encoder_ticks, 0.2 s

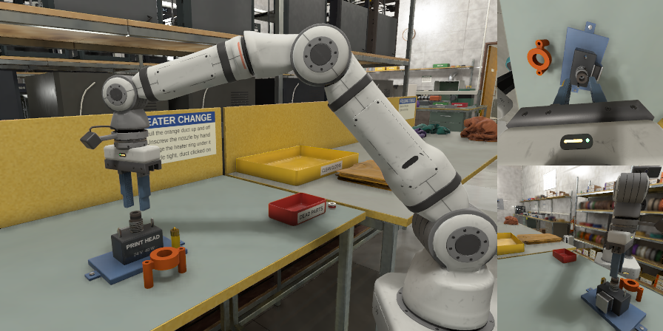R joints 1 33 72 0 75 -72, 679 -9 130, 0 0 -100, 94 -33 0, 35. Torso joints 481. Base. Camera 353 624 358, 13 -97 -22, -99 -13 -1
2058,2428,2863,2048,2902,1234,35,481,0,0,2048

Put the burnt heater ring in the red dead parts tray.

2057,2440,2875,2049,2877,1235,35,481,0,0,2048
